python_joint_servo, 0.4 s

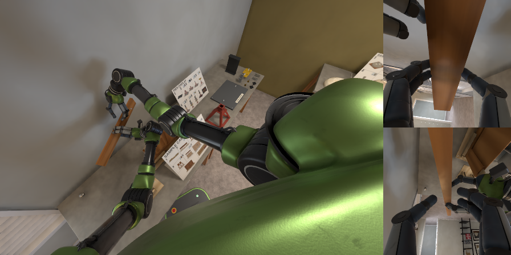R joints -19 53 48 41 -76 159, 683 117 436, -35 31 -89, -65 -76 0, 37, tips 0 -28 146, 12 27 146, -12 27 146. L joints -31 17 78 -51 -89 93, 622 160 375, 49 87 2, 13 -5 -99, 50, tips 0 33 144, 12 -35 146, -12 -35 147. Torso joints 816. Base. Camera 96 -33 1046, 45 -25 -86, -48 -88 0
right.servo_j([-0.331, 0.930, 0.841, 0.709, -1.330, 2.774])
right.gripper.move(0.037)
right.move_thumb(0.000, -0.028, 0.146)
right.move_index(0.012, 0.027, 0.146)
right.move_middle(-0.012, 0.027, 0.146)
left.servo_j([-0.540, 0.297, 1.361, -0.895, -1.560, 1.628])
left.gripper.move(0.050)
left.move_thumb(0.000, 0.033, 0.144)
left.move_index(0.012, -0.035, 0.146)
left.move_middle(-0.012, -0.035, 0.147)
torso.move(0.816)
base.move(0.000, 0.000, 0.000)

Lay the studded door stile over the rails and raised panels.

right.servo_j([-0.358, 0.891, 0.829, 0.692, -1.281, 2.776])
right.gripper.move(0.036)
right.move_thumb(0.000, -0.025, 0.146)
right.move_index(0.012, 0.025, 0.146)
right.move_middle(-0.012, 0.025, 0.146)
left.servo_j([-0.540, 0.296, 1.362, -0.895, -1.560, 1.628])
left.gripper.move(0.036)
left.move_thumb(0.000, -0.001, 0.132)
left.move_index(0.012, -0.006, 0.138)
left.move_middle(-0.012, -0.005, 0.138)
